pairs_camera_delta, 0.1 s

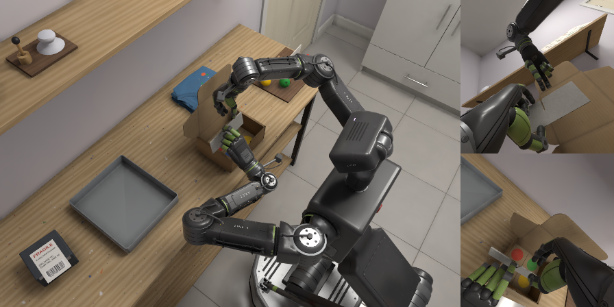R -6 -136 1292, 19 66 72, -76 -36 54, 24, tips 15 27 124, 23 66 126, 6 66 125, -10 40 66, -22 39 59. L -23 -63 1331, -70 -45 55, 16 65 74, 32, tips 15 -15 109, 16 -79 109, 6 -45 64, -10 -42 57, -22 -42 52. Base. Camera 2015, 3 -57 -82

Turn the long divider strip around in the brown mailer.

R: position x=+0 y=-1 z=+1 rotation rx=+0.0 ry=+0.0 rz=-0.1 grip=+1 thumb thumb_x=+0 thumb_y=+0 thumb_z=+0 index index_x=+0 index_y=+0 index_z=+0 middle middle_x=+0 middle_y=+0 middle_z=+0 ring ring_x=+0 ring_y=+0 ring_z=+0 little little_x=+0 little_y=+0 little_z=+0 | L: position x=+0 y=-1 z=+0 rotation rx=+0.0 ry=+0.1 rz=+0.0 grip=-15 thumb thumb_x=+0 thumb_y=-4 thumb_z=-1 index index_x=+0 index_y=+4 index_z=-1 middle middle_x=+0 middle_y=+0 middle_z=+0 ring ring_x=+0 ring_y=+0 ring_z=+0 little little_x=+1 little_y=+1 little_z=+0 | base forward=+0 left=+0 turn_left=+0.0
